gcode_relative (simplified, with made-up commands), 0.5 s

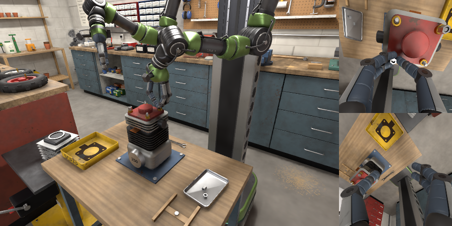R 535 -336 384, 0 0 -100, -59 -81 0, 70, tips 0 -45 145, 12 43 147, -12 43 146. L 512 -65 256, 6 1 -100, 8 -100 -1, 0, tips 0 9 145, 12 -5 145, -12 -12 146. Base. Camera 1027 395 549, -70 -56 -44, -61 79 -4

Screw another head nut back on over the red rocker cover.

T1 G91 G1 X0.0 Y0.0 Z0.0 A0.0 B0.0 C0.0 S70.4
T2 G91 G1 X-2.4 Y3.2 Z0.8 A-0.3 B-4.7 C-53.8 S0.0
T2 M100 (index) 0.0 -0.3 1.0
